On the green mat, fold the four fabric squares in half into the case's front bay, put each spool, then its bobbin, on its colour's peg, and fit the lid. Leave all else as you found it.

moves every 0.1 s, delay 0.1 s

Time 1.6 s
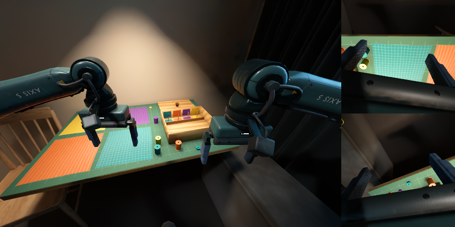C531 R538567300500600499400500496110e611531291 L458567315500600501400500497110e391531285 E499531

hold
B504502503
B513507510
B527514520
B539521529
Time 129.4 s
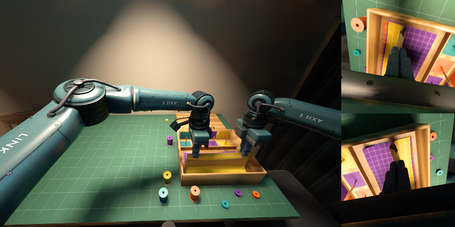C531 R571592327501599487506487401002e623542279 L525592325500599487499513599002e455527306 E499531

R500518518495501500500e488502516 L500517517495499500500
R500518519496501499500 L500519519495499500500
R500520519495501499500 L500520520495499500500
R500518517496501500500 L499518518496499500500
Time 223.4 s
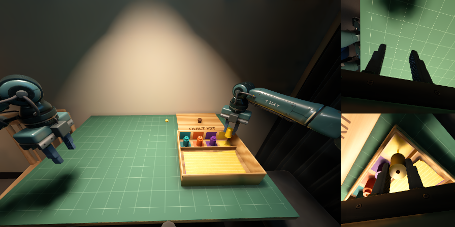C531 R572593360500600500581500442028e609543294 L416576311500600500496500600044e371531252 E499531

R500507500
R500509500
R500510500
R500511500
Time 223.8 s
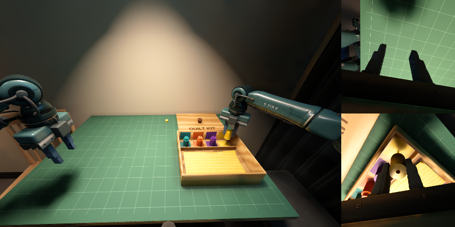C531 R572596360500600499581500442028e609544294 L416576311500600500496500600044e371531252 E499531

R500512500
R500513500
R500512500
R500512500
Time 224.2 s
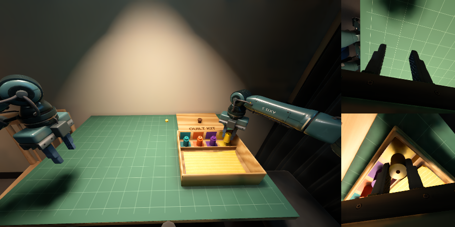C531 R572602360500600500581500442028e609547294 L416576311500600500496500600044e371531252 E499531

R500511500
R500511500
R500509500
R500508500
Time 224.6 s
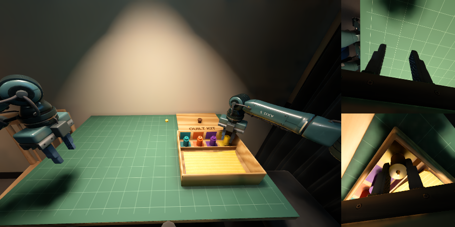C531 R572606360500600500581500442028e609549294 L416576311500600500496500600044e371531252 E499531

R500506500
hold
R500501500
hold
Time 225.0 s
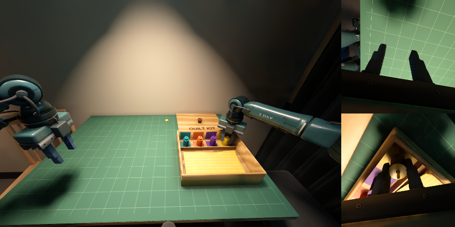C531 R572608360500600500581500442028e609549294 L416576311500600500496500600044e371531252 E499531

hold
R500501500500500500510
R500501500500500500509
hold
hold
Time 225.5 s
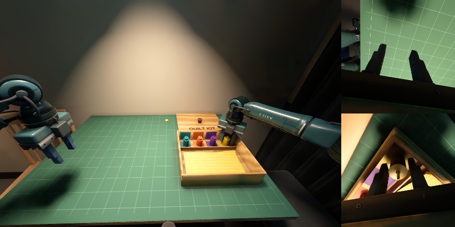C531 R572608360500600500581500442037e609549294 L416576311500600500496500600044e371531252 E499531

R500498500
R500494500
R500489500
R500484500
R500479500
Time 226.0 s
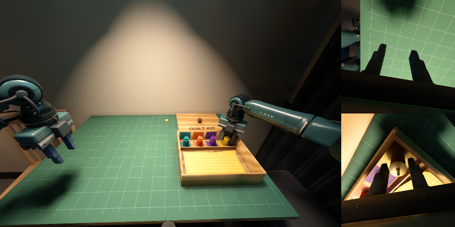C531 R572604360500600500581500442037e609548294 L416576311500600500496500600044e371531252 E499531

R500475501
R500475500
R499475500
R499477500500501500500
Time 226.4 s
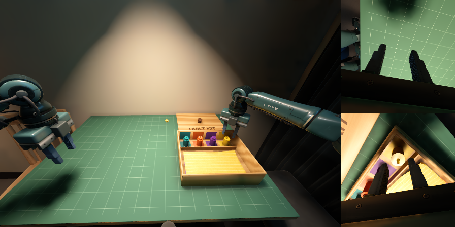C531 R572594360500600500581500442037e609544294 L416576311500600500496500600044e371531252 E499531

R499481501500503500500
R499487502500506500497
R499493503500509500500
R499497504500512500500
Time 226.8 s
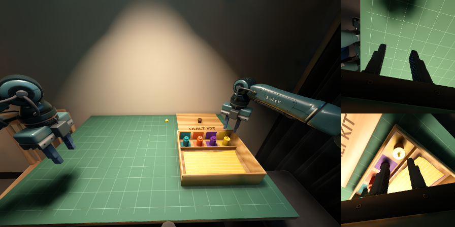C531 R571588360500600500576500436034e608542295 L416576311500600500496500600044e371531252 E499531

R499499504500515500500e497496502
R498500504500516500500
R497500504500517500500
R497501505500518499500
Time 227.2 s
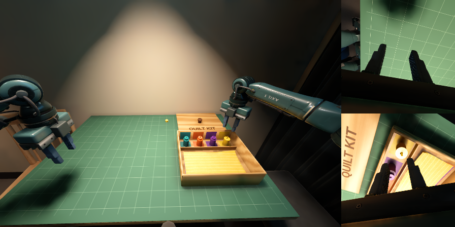C531 R571587362500600500560500420034e606541296 L416576311500600500496500600044e371531252 E499531

R498501505500519499500
R498500505500518500500
R498500505500518500500
R497500504500517500500
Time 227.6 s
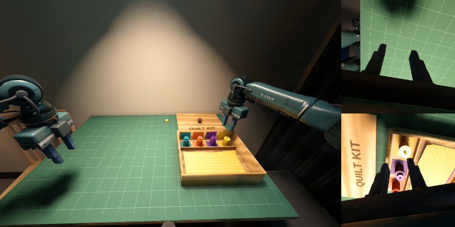C531 R570587364500600500537500407034e604541298 L416576311500600500496500600044e371531252 E499531

R498500504500516500500
R498500503500513500500
R498500503500511500500
R499500502500508500500
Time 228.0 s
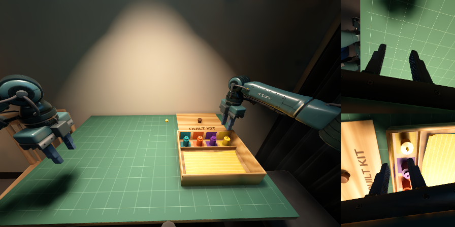C531 R569587366500600499518499402034e602541299 L416576311500600500496500600044e371531252 E499531

R500500502501505500500
hold
R500500500500501500500
hold
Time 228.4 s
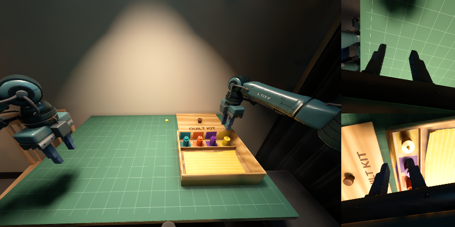C531 R569587366500600500513500401034e602541299 L416576311500600500496500600044e371531252 E499531

hold
B502502504
B509508514
B518516529
B526525543
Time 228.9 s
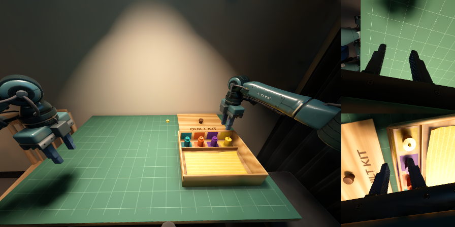C531 R569587366500600500513500401034e602541300 L416576312500600500496500600044e371531252 E499531

B532531554
B535534560
B536534561
B533531556
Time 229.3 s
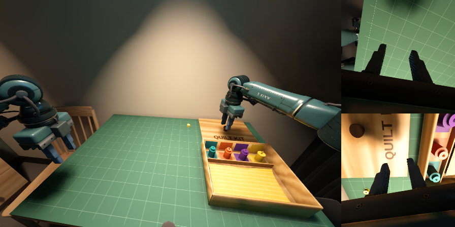C531 R569588366500600500513500401034e599541303 L416576311500600500496500600044e369531250 E499531

B528527547
B521519535
B512511520
hold
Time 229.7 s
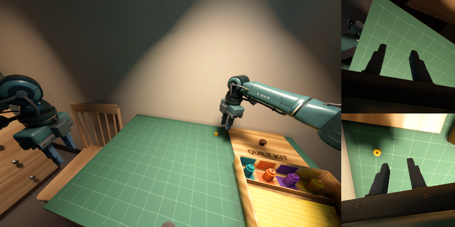C531 R569587366500600500513499401034e602540300 L416576311500600500496500600044e371531251 E499531

hold
hold
hold
hold
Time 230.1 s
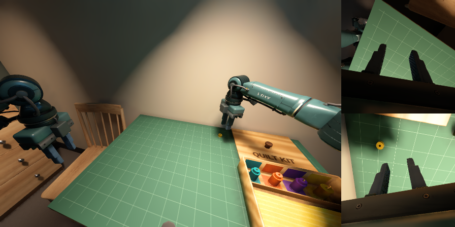C531 R569587366500600500513500401034e602541299 L416576311500600500496500600044e371531252 E499531

hold
hold
R500502501
R501504503
R502507506500501500500
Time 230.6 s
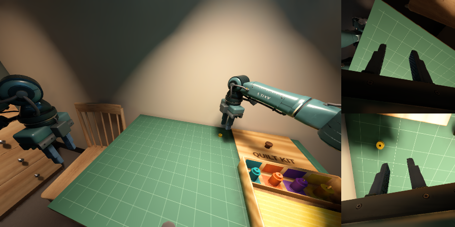C531 R569588366500600500513500401034e602541299 L416576311500600500496500600044e371531252 E499531

R503510508
R503514510500501500500
R503516511500501500500
R503516512500502500500
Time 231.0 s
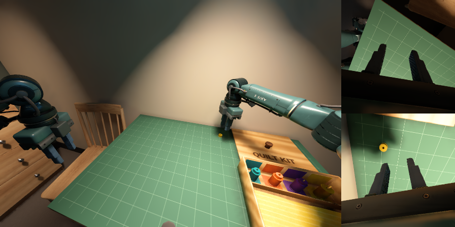C531 R570592370500600500511500401034e599543301 L416576311500600500496500600044e371531252 E499531

R504517513
R503518512500502500500
R503519512
R503518510
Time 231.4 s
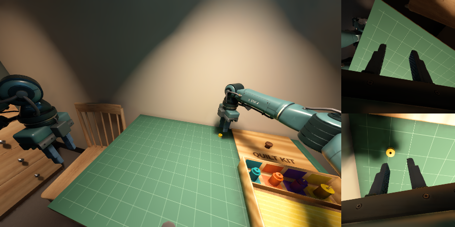C531 R571599374500600499509499400034e595545303 L416576311500600500496500600044e371531252 E499531

R503516509501501499500
R502513506
R501512503
R500509501
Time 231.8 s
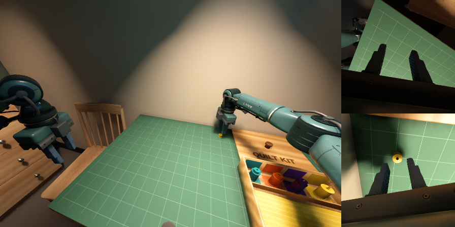C531 R572605378500600500508500400034e591548305 L416576311500600500496500600044e371531252 E499531

R500505500
R500502500
hold
hold
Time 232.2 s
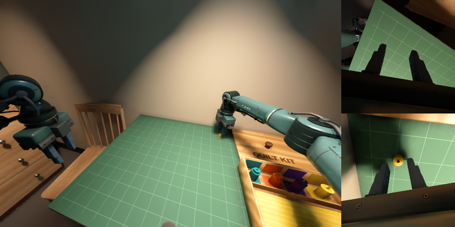C531 R572608378501600500508500400034e590549305 L416576311500600500496500600044e371531252 E499531

hold
R500501500
R500503500
R500505500
R500507500
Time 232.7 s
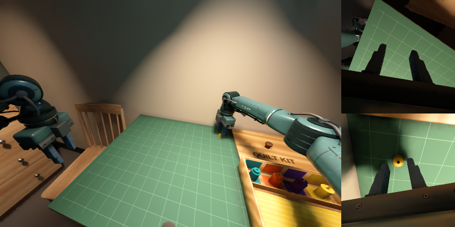C531 R572609378500600500508500400034e590550305 L416576311500600500496500600044e371531252 E499531

R500508500
R500509500
R500508500
R500507500
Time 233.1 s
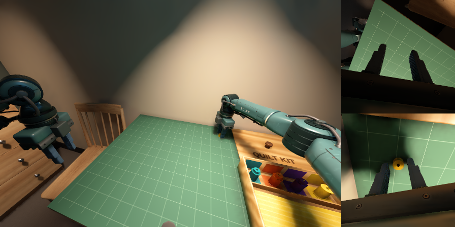C531 R572612378501600500508500400034e590552305 L416576311500600500496500600044e371531252 E499531

R500506500
R500504500
R500502500
hold
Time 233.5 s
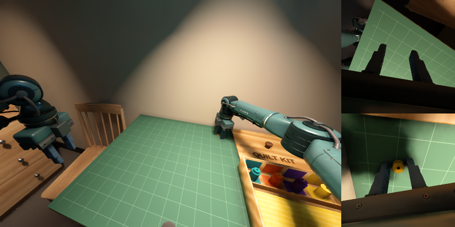C531 R572614379501600500508500400034e590552306 L416576311500600500496500600044e371531252 E499531

R500500500500500501497
hold
R500500500500500500497
hold
R500500500500500500497
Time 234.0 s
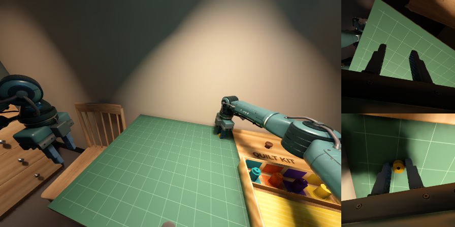C531 R572614379500600500508500400028e590552305 L416576311500600500496500600044e371531252 E499531

hold
R500500500500500500497
hold
R500500500500500500497
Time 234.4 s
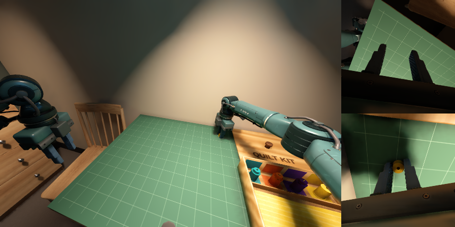C531 R572614379500600500508500400022e590552305 L416576311500600500496500600044e371531252 E499531

hold
R500500500500500500497
hold
R500500500500500500497
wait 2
R500497500
R500493500
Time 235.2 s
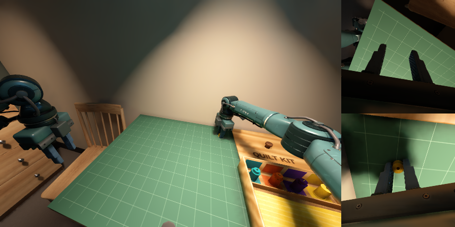C531 R572614379500600500508500400020e590552305 L416576311500600500496500600044e371531252 E499531

R500488500
R500483500
R500478501
R500476500
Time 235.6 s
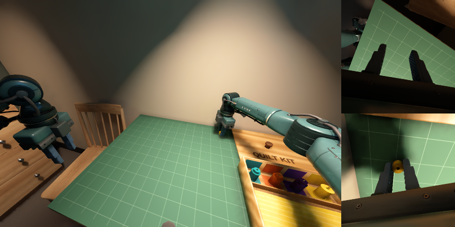C531 R572608378500600500508500400020e590550305 L416576311500600500496500600044e371531252 E499531

R500475500
R501474499
R504475495499499500500
R507477491
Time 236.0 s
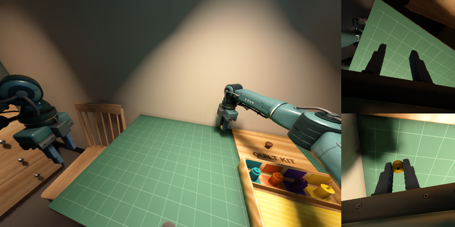C531 R573597378500600500508500400020e592544305 L416576311500600500496500600044e371531252 E499531

R511481486500498500500
R514484482500497500500
R517490477500496500500
R519495474500496500500
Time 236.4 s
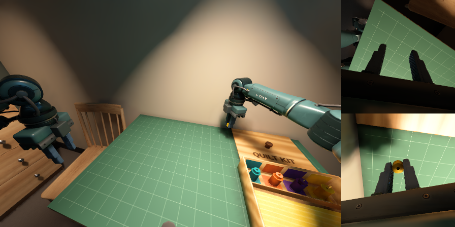C531 R578590371500600500512500401020e602542299 L416576311500600500496500600044e371531252 E499531

R522499471500495500500
R524500468499495500500
R526500466499495500500
R527499464500494500500
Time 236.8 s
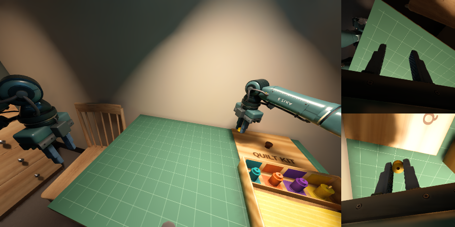C531 R588590358500600500519500402020e616542288 L416576311500600500496500600044e371531252 E499531

R528499462500494500500
R529500461499494500500
R530500460499493500500
R530500460499493500500
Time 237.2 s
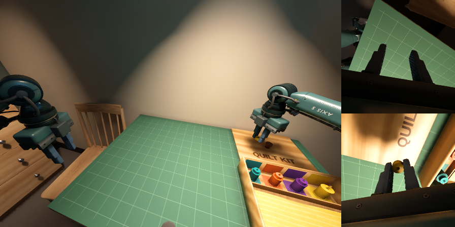C531 R600590342501600500528500404020e627543272 L416576311500600500496500600044e371531252 E499531

R530500460500494500500
R529500461500494500500
R529499461499494500500
R528499462499494500500
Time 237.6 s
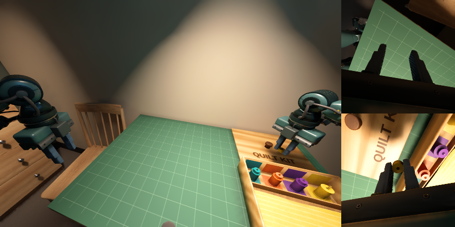C531 R611590328501600501536500407020e633543258 L416576311500600500496500600044e371531252 E499531

R526500464499494500500
R525500466499495500500
R523500470499495500500
R521500472500496500500
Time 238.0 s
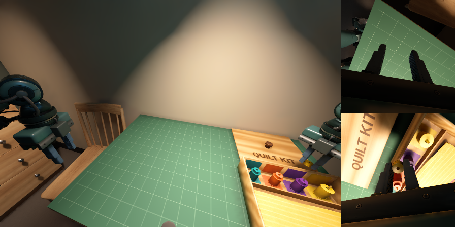C531 R622590313500600500543500410020e637543242 L416576311500600500496500600044e371531252 E499531

R518502476500496500500
R516503479500497500500
R512506484499497500500e499503483
R509508488e499504487 Le499503500
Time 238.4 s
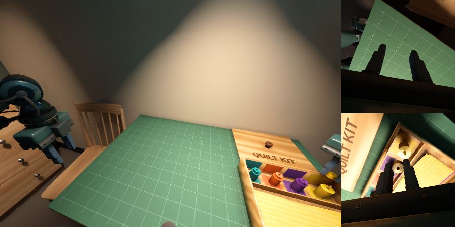C531 R630591303500600500548500412020e637543228 L416576311500600500496500600044e371531252 E499531

R505509493
R502508497
R501509498
R500506500
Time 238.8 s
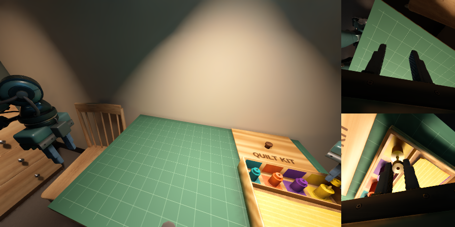C531 R632595301500600500549500413020e637544226 L416576311500600500496500600044e371532252 E499531

hold
hold
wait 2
R501501501
R501503501
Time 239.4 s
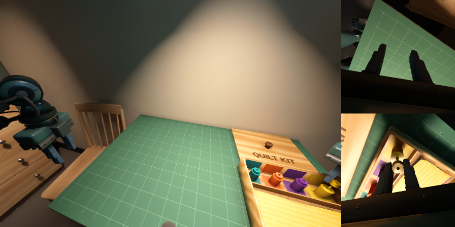C531 R632596301500600500549500413020e637544226 L416576311500600500496500600044e371532252 E499531

R501505501500499500500
R500505501
R500505500
R500505500
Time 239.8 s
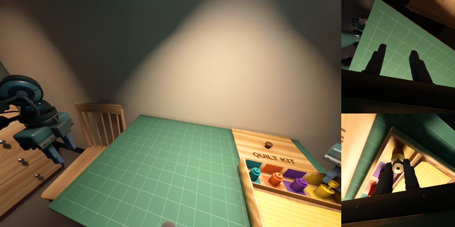C531 R632598302500600500549500413020e637544227 L416576311500600500496500600044e371532252 E499531

R500506500
R500506500
R500506500
R501506500
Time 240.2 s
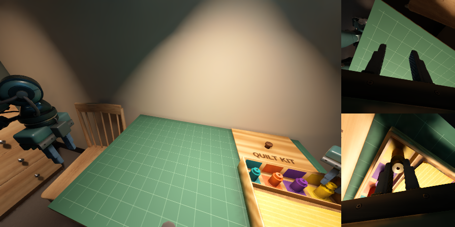C531 R632600302500600500549500413020e637544227 L416576311500600500496500600044e371532252 E499531

R500506500
R500504501
R500503501
hold
